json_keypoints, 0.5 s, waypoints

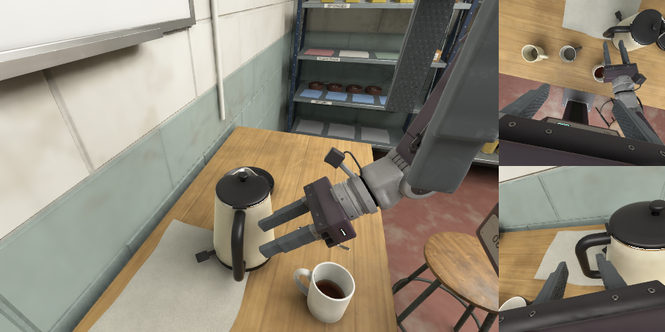R 534 -30 182, 79 29 -54, 31 -95 -5, 50. L 403 63 469, 0 0 -100, 0 -100 0, 110. Camera 469 269 555, 26 -78 -57, -95 -31 -1
{"right": {"points": [439.4, -64.2, 247.5, 523.3, 3.2, 184.0, 544.8, -63.1, 180.5]}, "left": {"points": [402.9, 63.1, 588.6, 402.8, -1.8, 468.6, 402.7, 128.2, 468.6]}}

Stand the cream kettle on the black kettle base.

{"right": {"points": [505.3, -41.0, 203.6, 589.2, 26.4, 140.1, 610.7, -39.9, 136.6]}, "left": {"points": [402.4, 63.4, 588.9, 402.5, -1.6, 468.9, 402.4, 128.4, 468.9]}}
